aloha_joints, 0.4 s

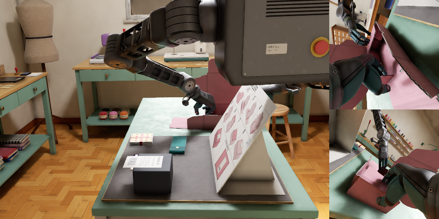R joints 28 43 -48 92 99 -40 -67, 528 -112 900, 20 34 -92, 25 89 38, 49, tips 15 15 124, 21 80 126, 4 78 125, -12 79 122. L joints 67 43 -102 93 57 -18 -37, 576 116 871, 58 5 -81, 0 100 6, 30, tips 14 -22 124, 21 -66 126, 4 -68 126, -11 -51 114. Torso joints 440. Base. Camera -870 339 1362, 95 -3 -31, -4 -100 -3
[1.176, 0.758, -1.786, 1.618, 1.003, -0.307, -0.644, 0.32, 0.014, -0.022, 0.124, 0.021, -0.066, 0.126, 0.004, -0.068, 0.126, -0.011, -0.051, 0.114, 0.489, 0.752, -0.836, 1.602, 1.723, -0.701, -1.168, 0.51, 0.015, 0.015, 0.124, 0.021, 0.080, 0.126, 0.004, 0.078, 0.125, -0.012, 0.079, 0.122, 0.440, 0.000, 0.000, 0.000]

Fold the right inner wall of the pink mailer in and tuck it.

[1.188, 0.764, -1.793, 1.628, 1.020, -0.316, -0.650, 0.27, 0.014, -0.023, 0.124, 0.021, -0.072, 0.125, 0.004, -0.071, 0.125, -0.008, -0.091, 0.121, 0.489, 0.752, -0.841, 1.600, 1.718, -0.701, -1.164, 0.51, 0.015, 0.015, 0.124, 0.022, 0.078, 0.126, 0.004, 0.079, 0.125, -0.012, 0.079, 0.122, 0.439, 0.000, 0.000, 0.000]
